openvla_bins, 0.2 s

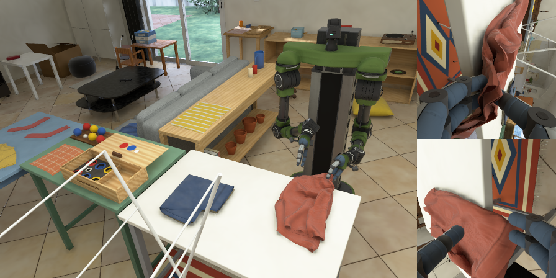R 483 123 1665, -28 95 -17, 39 27 88, 52, tips 0 -35 146, 12 34 147, -12 34 147. L 603 192 1576, -70 67 -25, -38 -65 -66, 0, tips 0 8 145, 12 -7 147, -12 -6 147. Base. Camera 1852, -9 -85 -52

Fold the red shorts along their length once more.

136 132 137 110 124 136 105 128 128 128 128 128 128 128 128 128 128 128 128 128 128 128 0 128 128 128 128 128 128 128 128 128 128 128 128
